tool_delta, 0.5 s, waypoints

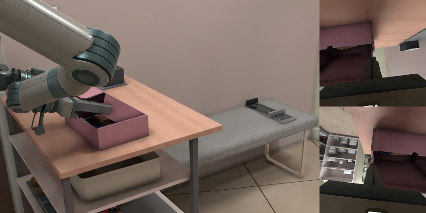R -180 462 1213, 79 36 50, -53 -2 85, 2. L -313 461 1417, 78 36 52, -56 2 83, 2. Base. Camera 1331, -2 36 93, 100 5 0

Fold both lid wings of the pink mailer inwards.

R500500500501500500499 L487527463509509516519 B500500500
